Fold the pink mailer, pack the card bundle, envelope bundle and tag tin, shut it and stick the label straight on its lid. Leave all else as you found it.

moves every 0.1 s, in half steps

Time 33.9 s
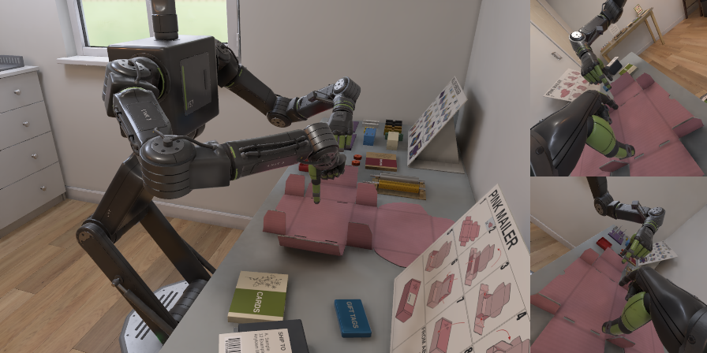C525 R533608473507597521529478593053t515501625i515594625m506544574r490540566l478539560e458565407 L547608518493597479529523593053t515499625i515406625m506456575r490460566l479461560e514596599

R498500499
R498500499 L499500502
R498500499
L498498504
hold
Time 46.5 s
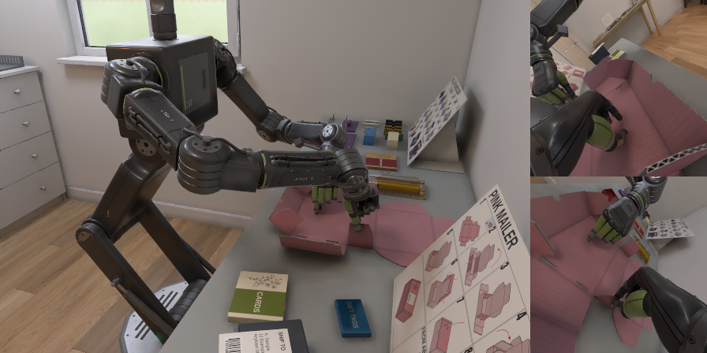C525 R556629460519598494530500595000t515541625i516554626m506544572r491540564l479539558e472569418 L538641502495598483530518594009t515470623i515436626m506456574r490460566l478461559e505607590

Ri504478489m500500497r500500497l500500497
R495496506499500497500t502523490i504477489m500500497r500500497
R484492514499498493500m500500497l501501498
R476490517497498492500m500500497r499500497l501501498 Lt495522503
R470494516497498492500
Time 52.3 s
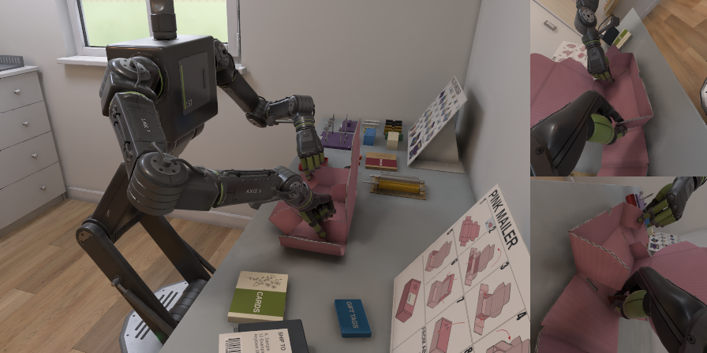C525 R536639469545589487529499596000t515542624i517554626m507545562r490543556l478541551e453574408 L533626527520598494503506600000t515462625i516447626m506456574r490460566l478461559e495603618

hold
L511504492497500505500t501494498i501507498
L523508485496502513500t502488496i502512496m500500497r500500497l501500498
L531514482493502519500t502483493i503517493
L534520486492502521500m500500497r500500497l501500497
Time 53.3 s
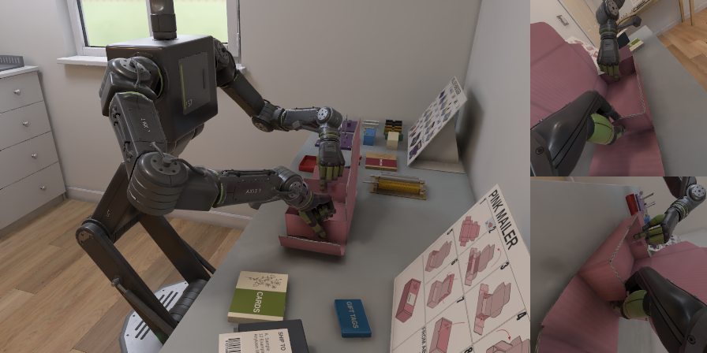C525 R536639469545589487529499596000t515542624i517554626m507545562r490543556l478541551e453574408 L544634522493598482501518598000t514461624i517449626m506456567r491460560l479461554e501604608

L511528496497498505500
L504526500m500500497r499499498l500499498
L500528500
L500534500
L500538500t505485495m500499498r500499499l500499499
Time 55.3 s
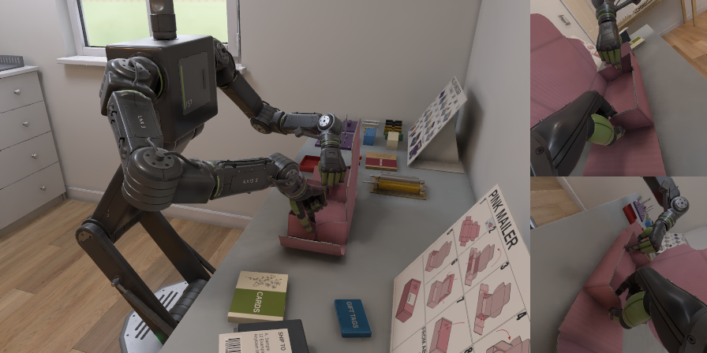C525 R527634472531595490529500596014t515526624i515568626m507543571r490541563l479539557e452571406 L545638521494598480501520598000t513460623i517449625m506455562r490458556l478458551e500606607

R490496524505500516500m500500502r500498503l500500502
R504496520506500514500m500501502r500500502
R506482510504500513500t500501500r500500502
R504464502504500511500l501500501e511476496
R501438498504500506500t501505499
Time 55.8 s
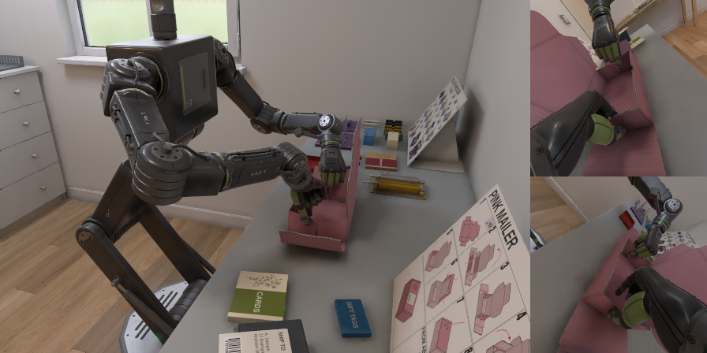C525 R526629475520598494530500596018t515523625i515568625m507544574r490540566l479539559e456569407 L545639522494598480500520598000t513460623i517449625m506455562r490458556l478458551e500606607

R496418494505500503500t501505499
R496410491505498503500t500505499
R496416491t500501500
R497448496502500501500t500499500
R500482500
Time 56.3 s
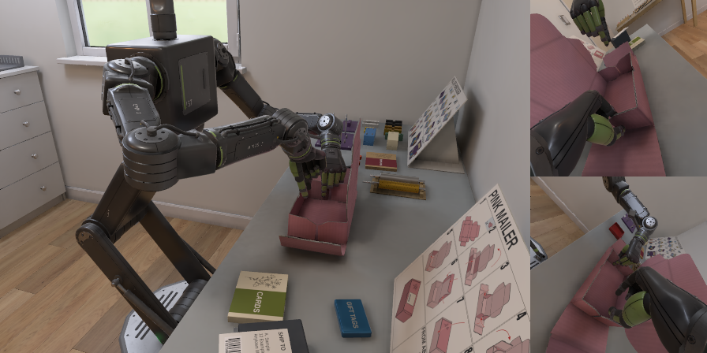C525 R524610473519598497529498596014t515527624i515568625m507544574r490540566l479539560e453560404 L545639521494598480501520598000t513460623i517449625m506455562r490458556l478458551e500606607

R502500501501500503500
hold
R504500500
hold
Rt500496501i500505501m499500504r500500501
Rt499484502i500518502m498504522r500498512l500499504
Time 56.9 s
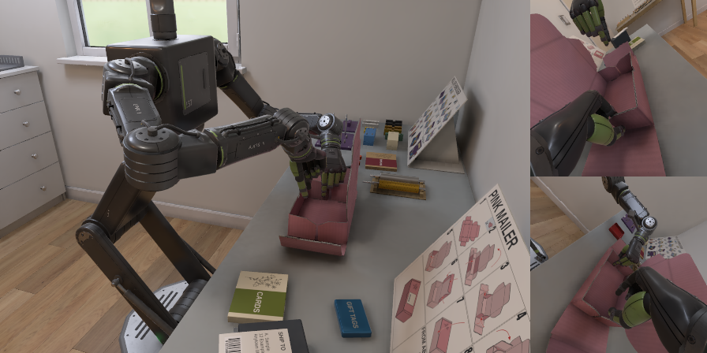C525 R524610473518598497529498596016t515526624i515569626m506544575r490540566l479539560e454560404 L545639521494598480501520598000t513460623i517449625m506455562r490458556l478458551e500606607

Rt500471501i502529500m497527543r498513541l501500525
Rt500468498i503529498m499552544r496539553l497523546
Rt501477497i502520497m500551526r497564538l491558539
Ri504509498m500533508r500547515l492558517
Rm500517500r501524500l495539495
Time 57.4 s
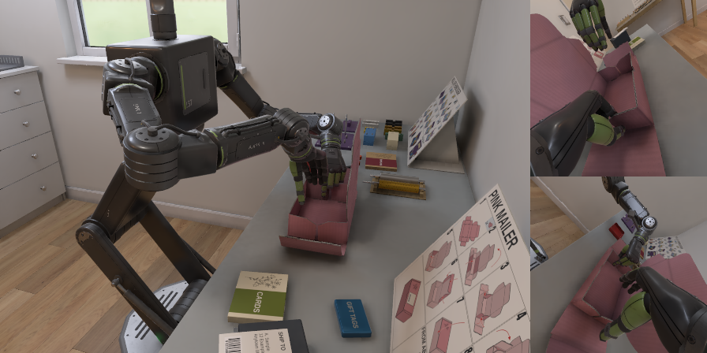C525 R524610473518598497529498596096t515489623i519605624m505598626r487595624l472588609e454560404 L545639521494598480501520598000t513460623i517449625m506455562r490458556l478458551e500606607

Rr501512498l500516493
R501502494t500505501i500492501m499495499r500499498l501490503
R492504453t499511501i500488501m500489499r500491499l502494503
R484508411497500501500t499515501i500486501m500489500r500489500l501495502
R479510391496502503500t500513500i500488500m500488500r500488500l501490502e437488478
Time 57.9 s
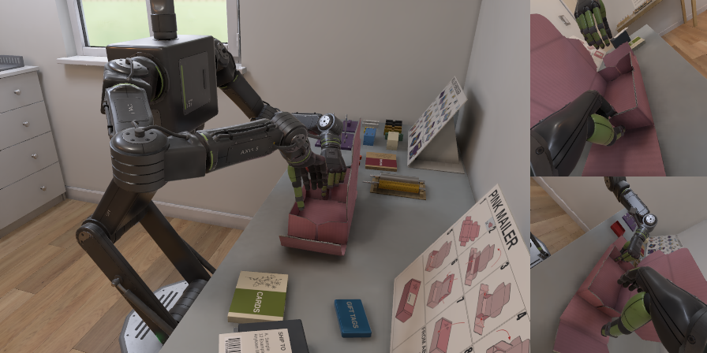C525 R523611463518598496529498596080t515499625i521593625m504595625r488594622l472594607e447560401 L545639521494598480501520598000t513460623i517449625m506455562r490458556l478458551e500606607

R479510391t500511500i500489500m500488500r500488500l500490502e445482481
R481510394496500503500t500512500i500490500m500488500r500488500l500491501e449488486
R481510399496500504500t500501500i500501500m500501500r500496500l500498500e458494490
R484508407496500504500t500507500i500497500m500499500r500497500l500497500
R487510415t500503500i500496500m500495500r500497500l500497500
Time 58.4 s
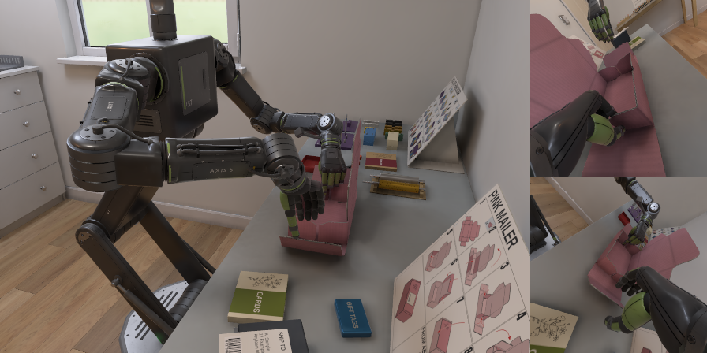C525 R517613435515599494529502596058t515511625i521583626m504585625r488581622l473583609e434557397 L545639521494598480500520598000t513460623i517449625m506455562r490458556l478458551e500606607

R490522430i500495500m500495500l500497500
R492536445499502502500t500503500i500496500m500495500
R498550472501500503500t500507499i500496499m500499499
R504558496502500501500t501516498i500492499m500496499
R506562510503500499500t500504500i500497500m500498500
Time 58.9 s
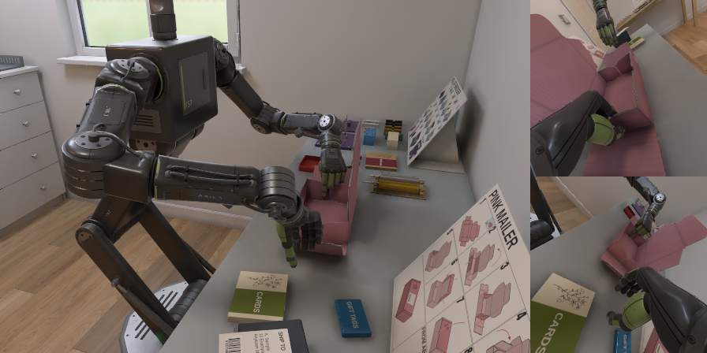C525 R515624424514599495529501596039t515522624i521574625m504578625r488578622l472580609e433561398 L545639521494598480500520598000t513460623i517449625m506455562r490458556l478458551e500606607

R505556512505500498500t500495501i500502501m500499501
R508532524514498494500
R513506536522496491500i500503500e509514504
R515496541527494491500
R516494544529494492500
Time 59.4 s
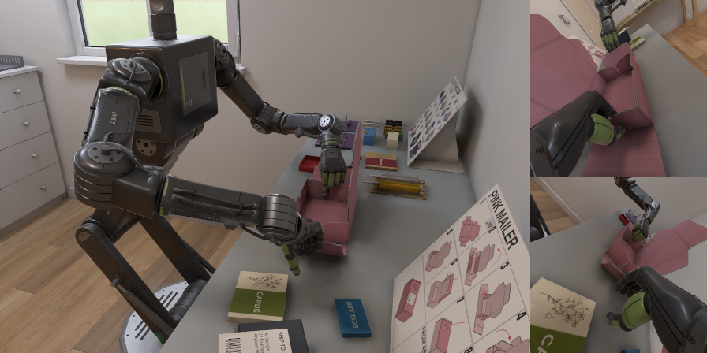C525 R518631431519598511527484595044t515517625i521577626m504576625r488578622l472580609e435566399 L545639521494598480500520598000t513460623i517449625m506455562r490458556l478458551e500606607

R514496543529496492500
R516496544527496491500m500501500
R517496551530494490500
R520494559532494489500
R521492562531494491500
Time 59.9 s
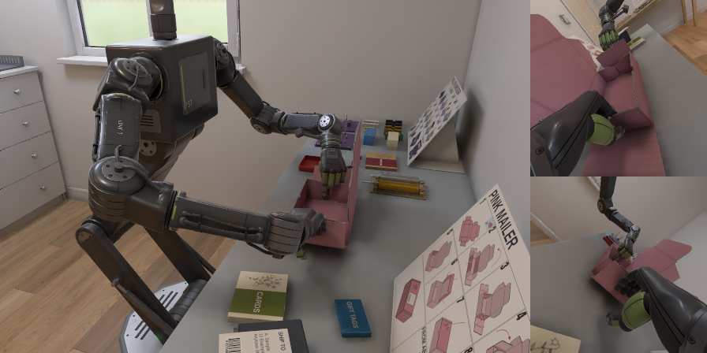C525 R522629445527588538520456588045t515517625i521577625m504576625r488578622l472580609e438574403 L545639521494598480500520598000t513460623i517449625m506455562r490458556l478458551e500606607

R521494562526494493500m500502500
R520496559518496496500m500501500
R520498559511498496500
R519500556504500497500i500504501
R519502552499500497500i501504501
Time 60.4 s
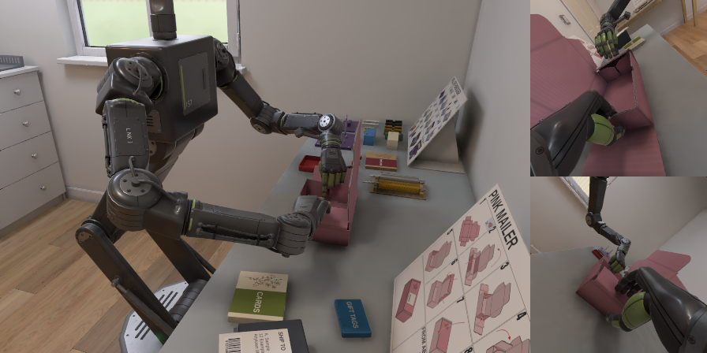C525 R527627460529580553514442580045t515517625i521577625m504577625r488578622l472580609e442582407 L545639521494598480500520598000t513460623i517449625m506455562r490458556l478458551e500606607

R520502546495502497500
R517502542490502497500
R516504539485502499500i500499500
R514504534485502499500
R510502521491502500500i500498499
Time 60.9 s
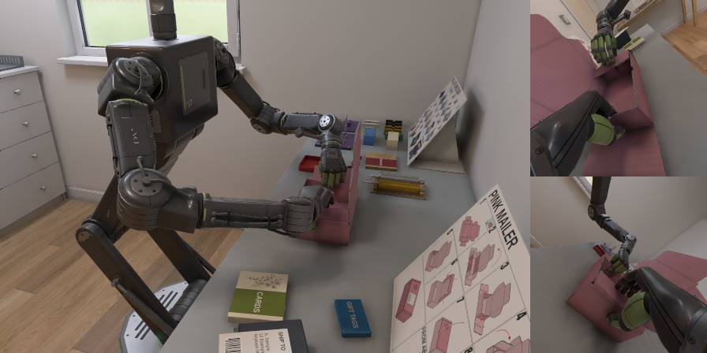C525 R531628471532583545514448584047t515516625i521579626m504577625r488578622l472580609e446582409 L546639521494598480500520598000t513460623i517449625m506455562r490458556l478458551e500606607

Ri500498499
Ri500497499
Rt500502499
R504504502497500501500t500507499m500498500r500495500l500495500 Lt504482494i503519492r500499500
R509512500485502499500t500509499i499497500 L497520505t505475489i505527486m500500501
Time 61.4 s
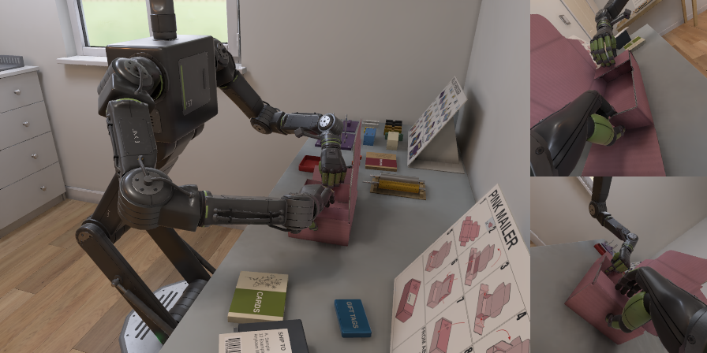C525 R531628471532584544515450585047t515516624i522578625m504577625r488577622l472578609e446582409 L546639521494598480500520598000t513460623i517449626m506455562r490458556l478458551e500606607

R516518499472504497500i499496500 L497514505t505474488i505528485
R516518499470504496500i500495500m500498500r500498500l500498500 L496506504
R511516501473506496500i500494500r500498500l500498500 L496500504
R506516501473508496500t499503500i500494500m500498500r500497500l500498500 L496496504
R503514499471508495500t499504500m500498500l500498500e513466491 L496494503
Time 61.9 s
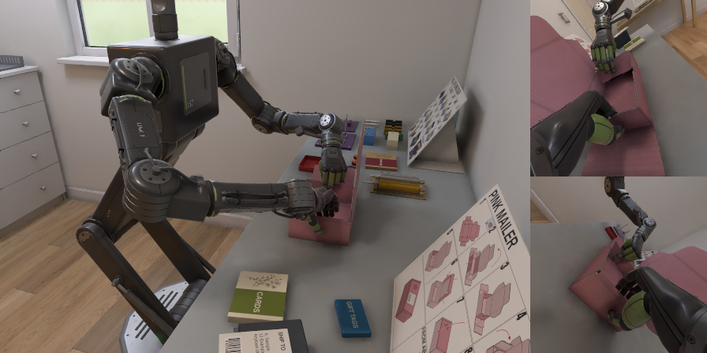C525 R534633470536591520518472594037t515523624i521574625m504574625r488571622l472573609e450576407 L545638522492598481500519598000t512459623i517449626m506455563r490457556l478458551e500605607

R502514501470508496500t500504500i500496500m500497500r500497500l500497500
R503516499472510497500t500505499m500497499l500497500
R504518500473512496500t500505499i500496499m500497499r500497500l500497500
R503518499471510495500i500496499m500497499l500497500
R501516498476508495500t500503499m500498500r500498500
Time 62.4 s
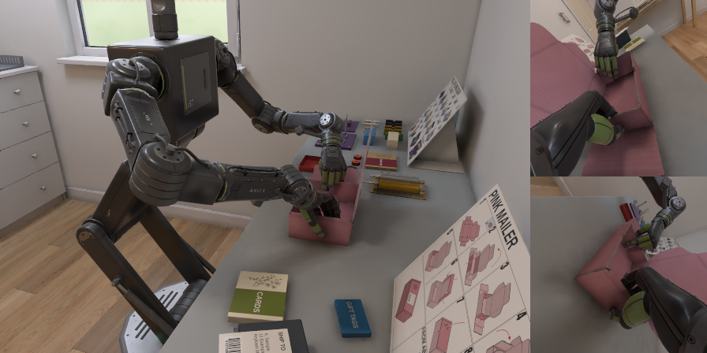C525 R535637469540591493526496596027t515528623i521572625m504570624r488567622l472569609e455568407 L545637522492598482500518598000t512459623i517449626m506455563r490457556l478458551e501605607

R500514496485506495500t501504499i500496500
R499512493496502496500t501504499i500495499m500498500e500500500
R497510492506496496500t501505499i500494499
R496508489513492496500t501506499i500493499m500497500
R496506487519490494500t501507499r500499500
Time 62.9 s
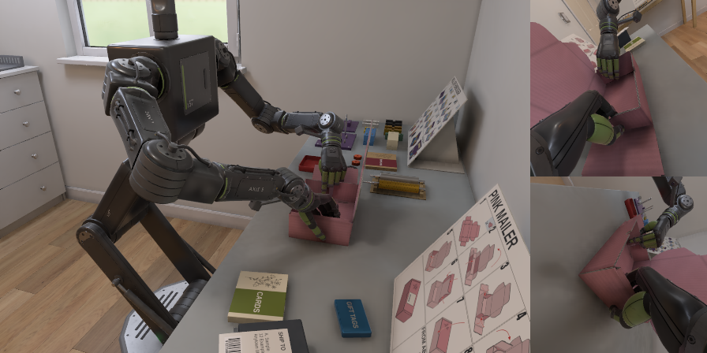C525 R536639469545589493525495597024t515531622i521571625m504569625r488566622l472568609e455568406 L545637522492598482500519598000t512459623i517449626m506455563r490457556l478458551e501605607

R496506485521490495500t501507499i500492499m500496499l500499500
R497506487518490496500t500507498i500490498m500494498r500498500l500498500
R497504492513494497500t500508498i499489498m500493498r500497499
R496502494505498498500t501508498i499488498r500496499
R498500495t501509497m500493498l501499500
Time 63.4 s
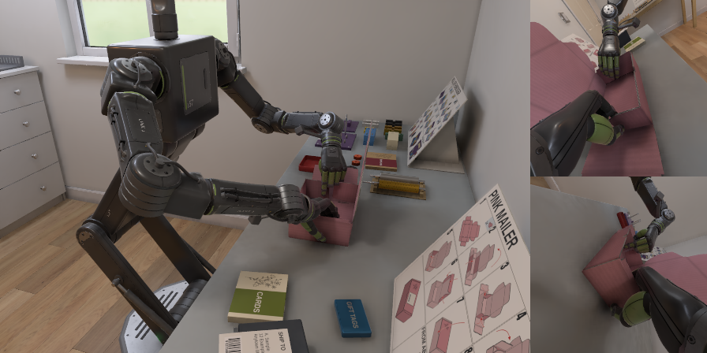C525 R535640468548587508518481597018t515535622i521569625m504567625r488565622l472566609e449574406 L545637522492598482500518598000t512459623i517449626m506455563r490457556l478458551e501605607

Rt502511497i500488497m500492498l500498500
Rt502512497i500487497r500496499l500498500
R499500497496502496500t502513496i500487496m501492497
R501500498488506483500m501492497l500499500
R504500500486508475500t502511497i499488497l500498500
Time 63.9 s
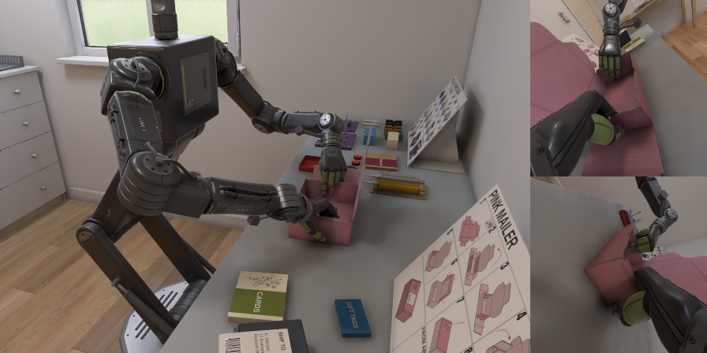C525 R536640467552585503519485597014t515537622i521566625m504565625r487564622l472564609e449572405 L545637522492598482500518598000t512459623i517449626m506455563r490457556l478458551e501605607

R504498502487506476500t501509498i499490498
R502496505487502480500t501508498i499491498m500494498r500497499
R501498507487502480500t502510497m500494498
R501498507487504476500l500499500
R501500503484508474500r500499500
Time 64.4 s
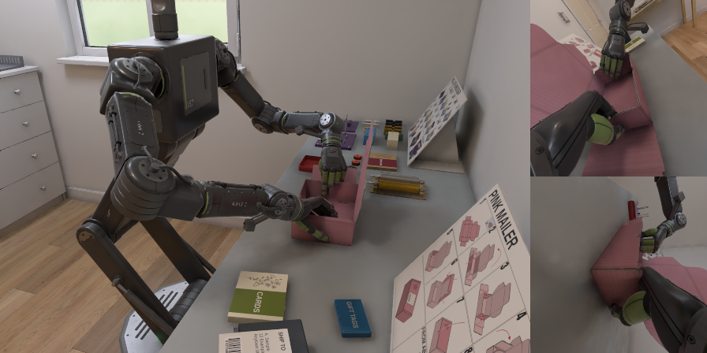C525 R537639468568573492521492598014t516534623i521564625m504562624r487561621l472562609e445577406 L545637522492598482500518598000t512459623i517448626m506455563r490457556l478458551e501605607

R502508501487506480500t500512496i500493498m500496499
R501518503t498512496i500494498m500497499
R502528505t497513496i500495499l501499500
R501532507t499513496i500495499m500498500
R501532507 L502500501
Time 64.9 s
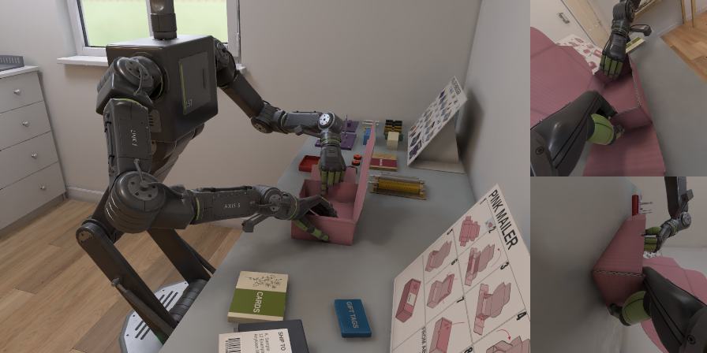C525 R538639468572568487524494597011t516534624i521559624m504559624r487561621l473560609e442584408 L545637522492598482500518598000t512459623i517449626m506455563r490457556l478458551e501605607

hold
R499518497
R498508490
R498500490
R497494492t500513496i500496499m500498499l500499500
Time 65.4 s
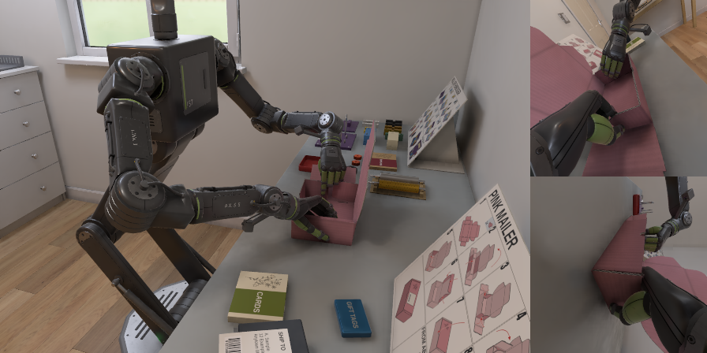C525 R538639467571569486524495597009t517535623i521559624m504559624r487561621l473560609e441583408 L545637522492598481500519598000t512459623i517449626m506455563r490457556l478458551e500605608

R498498495
R498502499m500497499l500498500
R499510502i499496499
R499518502t498512496
R497524501
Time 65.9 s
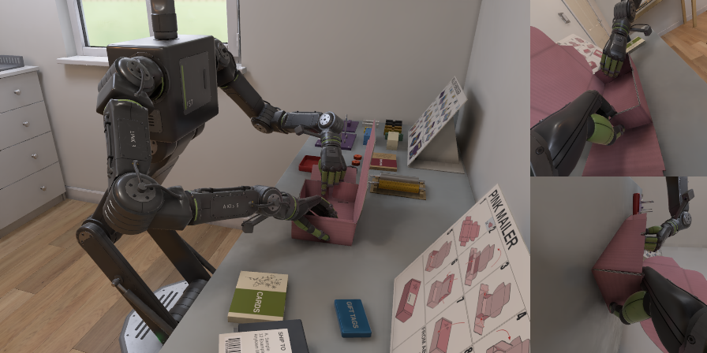C525 R538639467573567485524495597006t517536623i521556624m504557624r487561621l473559609e440584408 L545637522492598482500518598000t512459623i517449626m506455563r490457556l478458551e501605607

R498530499t500513496m500499500
R498532499
R498536499
hold
hold
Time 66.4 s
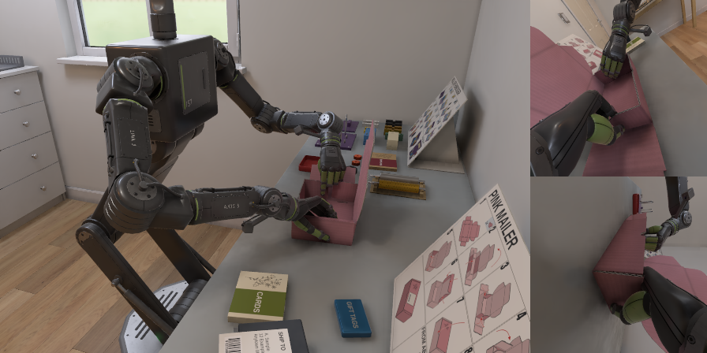C525 R538639468572568486524494597006t515536624i520556624m504557624r487561621l473558609e441584408 L545637522492598482500518598000t512459623i517449626m506455563r490457556l478458551e500605607

hold
L503498499t504481492i504522489m500500499
Lt501493498i501508497m500500499
L504496500t500501500i500499500m500500501
L504496500t500503500i500497500m500500501
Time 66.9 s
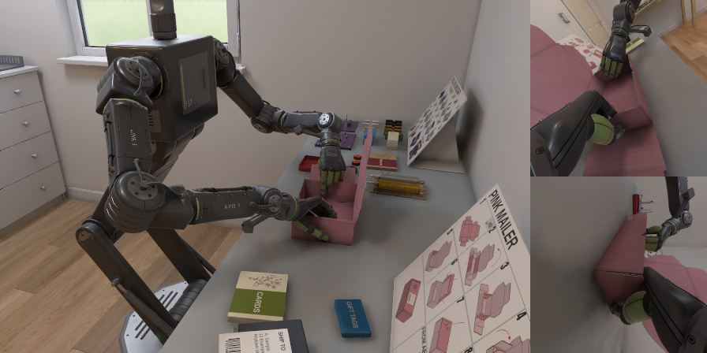C525 R538640468571569486524494597006t514536624i520556624m504557624r487561621l473558609e442583408 L545637522492598482500518598000t512460623i517447626m506455563r490457556l478458551e501605607

L503496499t500505500i500496500
L503490499500502500500t501515500i498484499m500501504r500502503l501502502
L499462502502506496500t502514501i498486500m500500504r500503504l500501503
L498434504506510492500t502507501i499491500m500500505r500502507l500502506
L497422505508510488500m500500504l500501504
